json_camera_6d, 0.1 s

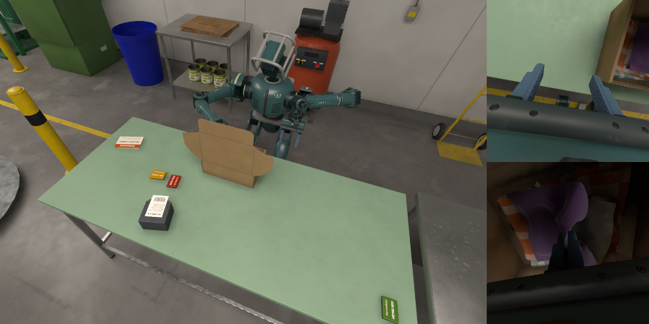R -86 -22 1326, 16 74 65, -92 -13 38, 3. L 231 -98 1233, -15 88 45, -93 -28 23, 70. Base. Camera 1857, 2 -68 -74
{"right": {"position": [-0.086, -0.022, 1.326], "rotation": [-0.360, 0.659, -0.660, -0.918, -0.125, 0.375], "gripper": 0.003}, "left": {"position": [0.231, -0.098, 1.233], "rotation": [-0.331, 0.381, -0.863, -0.931, -0.281, 0.233], "gripper": 0.070}, "base": [0.000, 0.000, 0.000]}

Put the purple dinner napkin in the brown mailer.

{"right": {"position": [-0.087, -0.021, 1.328], "rotation": [-0.356, 0.661, -0.661, -0.917, -0.113, 0.381], "gripper": 0.000}, "left": {"position": [0.231, -0.098, 1.233], "rotation": [-0.331, 0.381, -0.863, -0.931, -0.281, 0.233], "gripper": 0.070}, "base": [0.000, 0.000, 0.000]}
